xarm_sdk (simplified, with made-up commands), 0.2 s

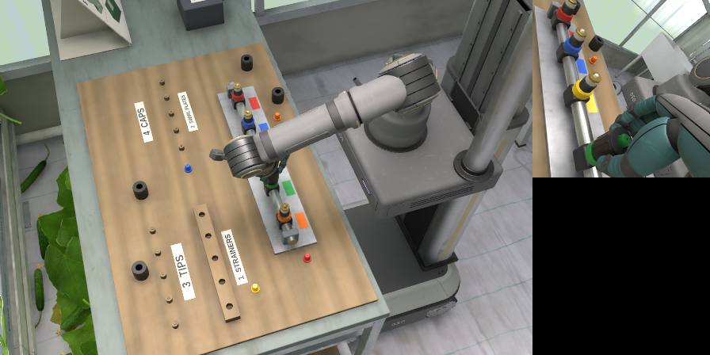R 393 78 95, 0 -1 -100, -80 -61 1, 26, tips 14 19 105, 21 58 106, 5 58 106. Base. Camera 626 767 1135, -17 -54 -82, -95 30 0
arm.set_servo_cartesian([393.0, 77.9, 95.1, 179.6, -0.2, -52.7])
arm.set_gripper_position(279)
arm.move_thumb(13.7, 18.8, 105.0)
arm.move_index(21.0, 58.2, 105.7)
arm.move_middle(5.3, 57.5, 105.9)
base.move(0.0, 0.0, 0.0)

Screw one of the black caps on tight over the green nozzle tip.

arm.set_servo_cartesian([393.1, 77.9, 95.8, 179.6, -0.2, -34.0])
arm.set_gripper_position(337)
arm.move_thumb(13.7, 14.8, 105.1)
arm.move_index(21.0, 62.2, 105.8)
arm.move_middle(5.4, 61.4, 106.0)
base.move(0.0, 0.2, 0.0)
